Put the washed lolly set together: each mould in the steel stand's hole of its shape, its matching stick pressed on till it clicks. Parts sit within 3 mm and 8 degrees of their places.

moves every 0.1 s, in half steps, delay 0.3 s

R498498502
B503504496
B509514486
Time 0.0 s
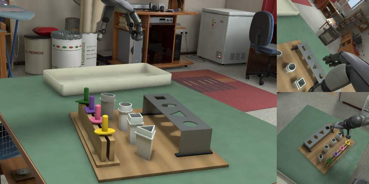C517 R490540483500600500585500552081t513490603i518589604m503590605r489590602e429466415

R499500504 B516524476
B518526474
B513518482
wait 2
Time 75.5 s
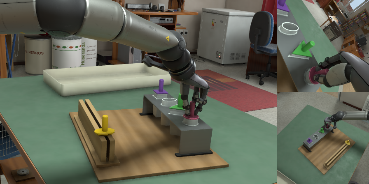C517 R539583474502600498582499557006t513529605i520547605m505549606r492535549e468519411

R498500500
R498492500
R498484500
hold
R498486502
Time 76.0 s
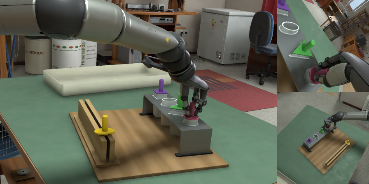C517 R539584474502600498582499557006t512529605i520546605m505550605r492535549e468520411

hold
hold
hold
R498502502
R498508502t499506498m500496499
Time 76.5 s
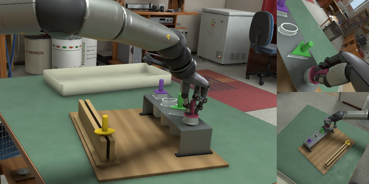C517 R539582473502600498582500557007t512529605i520547605m505550606r492535549e468519411

R498510502t500502500i500499500m500499500
Rt500499500i500501500m500501500
R498490502t500498500i500502500m500502500
R496472501t500497500i500504500m500503500
R496442501t500496500i500505500m500504500
R488422498t500493499i500509500m500507499r500499503
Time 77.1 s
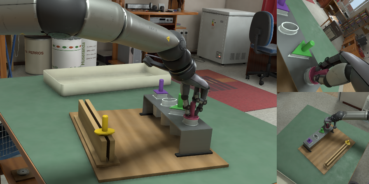C517 R539584474502600498582500557008t512528606i520547606m505551606r492535549e468520411

R460424487t500495499m500504499r500499504e477464455
R425440475r500499504e464468427
R395464461r500500503
R380480454r500500502
R372492455502498502500
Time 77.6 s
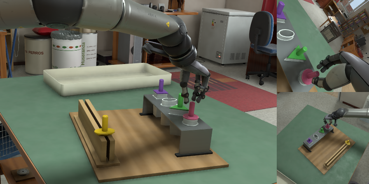C517 R538573473502600498582500557023t512522605i520556605m505557605r492534552e466515408

R368498454r500500501
R368500456e433522407
R372502455502500502500e430534412
R381508459
R393516463
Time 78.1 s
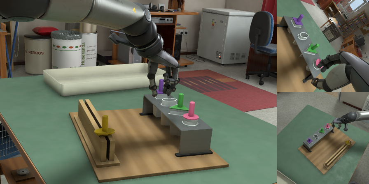C517 R516569464502600499582499558025t512521604i520558605m505558605r492534555e455511389

R410524470
R429530477
R450532485500500502500
R465530490
R479520494
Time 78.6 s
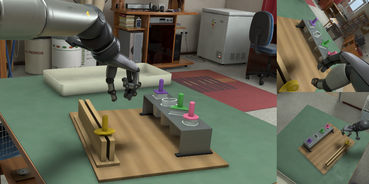C517 R493571456501600500582499558025t512521604i520558605m505558605r492534555e442519374

hold
R496502501
hold
hold
hold
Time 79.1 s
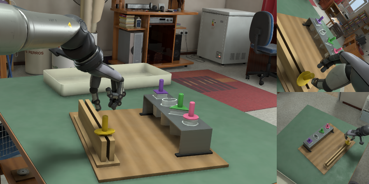C517 R485576453501600500582500558025t512521604i520558605m505558605r492534555e438523370

hold
R500500502
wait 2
R500514502
R500530502
R500548502
R500558502t500503500i500497500m500497500
R500556502t501505499i499497499m500498499r500500499
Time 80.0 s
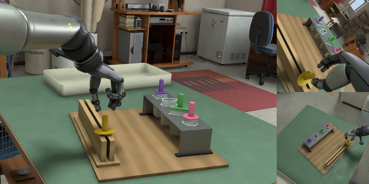C517 R485577453501600500582500558025t512521604i520558605m505558605r492534555e438523371

R498546502t500503500i500497500m500498500r499500500
R498528502t500503500i500498500m500499500r500500499
Rt500500501i500500501r500500501
R500504502
Rt500503500i500495500m500496500
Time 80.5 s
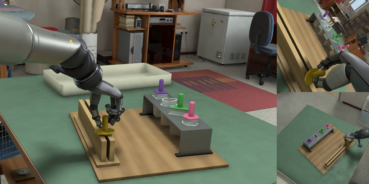C517 R486587453500600500582500558018t513524604i520555605m505555605r491534555e440524372

Rt500506499i500493499m500495500
Ri500493499m500495500
Rt500505500i500494500m500495500
Rt500501500i500499500m500499500
Rt501505498i499499499m500498499r500500498
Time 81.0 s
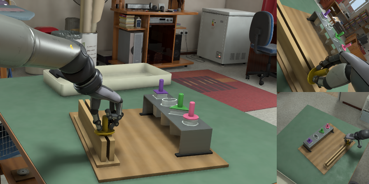C517 R486589453500600500582500558012t513527605i520551606m505552605r491534556e441524372

R498496500t501506498
R500482500t501508498i499496499m500496499r500500497
R500460502t500506499
R500430502r500500498
R503404507m500496498r500500498
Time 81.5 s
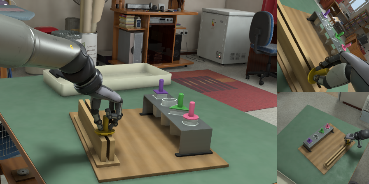C517 R486589453501600500582500558008t513529604i520549605m505550605r491534554e441524372

R516394525
R534398547
R556428575r500501498e568436565
R571458594500500502500e582438588
R580484608e587448605
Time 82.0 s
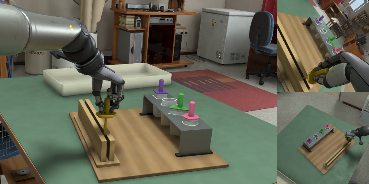C517 R486575454501600500582500557008t513528605i520547606m506549606r491534551e439522371

R584494612e581458614
R586498613e574470621
R586498613e564482619
R584498612e557494624
R582500610
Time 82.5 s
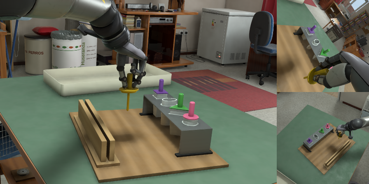C517 R500566471499600499582501557008t513528605i520547606m506549605r491535549e454510388

R577500603
R571502594
R561502580
R551504568
R542504552
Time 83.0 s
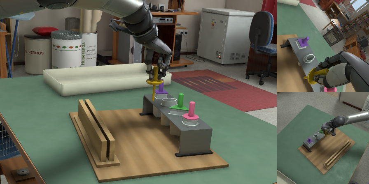C517 R517566493499600499582501558008t513528605i520547606m506549605r491535549e466508413

R530504538
R518502524
hold
hold
hold
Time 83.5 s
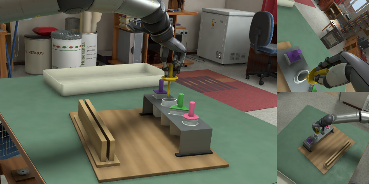C517 R528567506499600499582501558008t513528605i520547606m506549605r491535549e469511430

hold
hold
hold
R496496499
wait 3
R496498501
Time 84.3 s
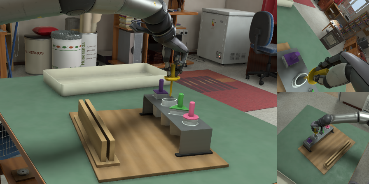C517 R529567508500600500582500557008t513528605i520547606m506549605r491535549e469512432

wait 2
R496518501500502500500e502512498
R496540501500504500500e504520501
R496560501e506528503
R498566502e505530505
R498560502
R498548500500502498500t500507498i500498499m499497499
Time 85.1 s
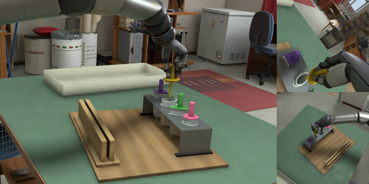C517 R528569508500600500582500557008t513528605i520547606m506549605r491535549e469513432

R496530499
hold
hold
hold
hold
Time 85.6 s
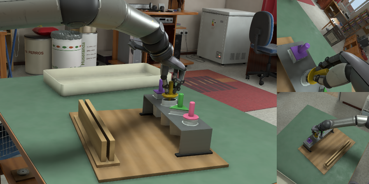C517 R528581508500600500583500556008t512529605i520548605m505549606r491535549e470518433

R500500500
R500502500
R500506502
R498510502
R498516502
R498518502
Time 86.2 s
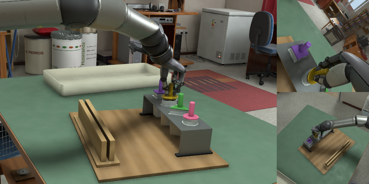C517 R528582508500600500583500555007t512529605i520548605m505549606r491535549e470518433

R498518502
R496516499
R498516500
hold
R498506502
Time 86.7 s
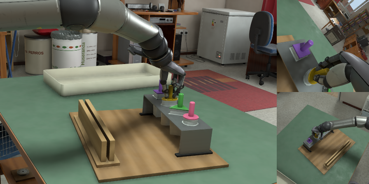C517 R528584508501600500583499555007t512529605i520547605m505549605r491535549e470519434

R498498502
R500490502
R498484502
hold
R498488502t501505499
Rr500500501
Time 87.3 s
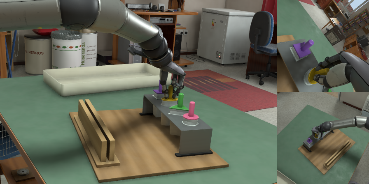C517 R528584508500600500583500555007t512529604i520548605m505549606r491535549e470519434

Rm501497499
hold
hold
hold
R496504499
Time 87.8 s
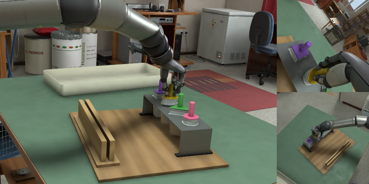C517 R529582508500600500583500555007t513529605i520548605m505550606r491535550e470518434

R496508499t500504499i499498500m500498499
R498510500t500501500i500499500m500499500
R498504502t500499500i500501500m500501500
R498490502t500498500i500502500m500502500
R498472502t500497500i500504500m500504500
R498446502t500496500i500505500m500504500e497482491
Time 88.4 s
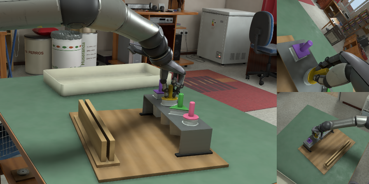C517 R528583508500600500583500555008t513528605i520548606m506550606r491535550e470518434

R494422499t500494500i500508500m500506500r500499502e496472487
R482406497m500504499r500499504
R471404491
R457416488r500500503
R454434486
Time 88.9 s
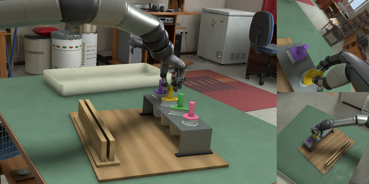C517 R528577508500600500583500555019t513524605i521554606m506555606r491535551e470516433

R455454488
R465468490
R477480494
hold
hold
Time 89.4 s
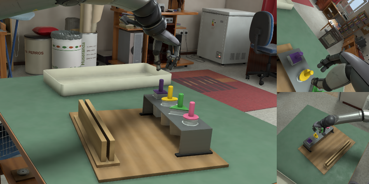C517 R522562505501600500583499555025t513521605i520558606m506558605r491534555e467507426

hold
hold
hold
hold
hold
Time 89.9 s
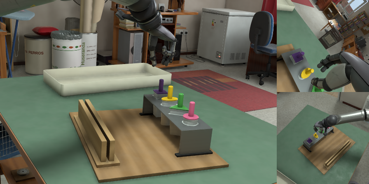C517 R519559504500600500583500555025t513521605i520558606m506558605r491534555e466505424

hold
hold
hold
hold
hold
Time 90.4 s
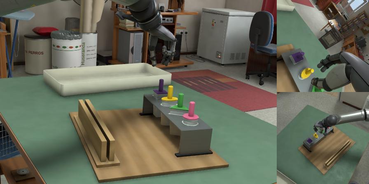C517 R519559504500600500583500555025t513521605i520558606m506558605r491534555e466505424

done
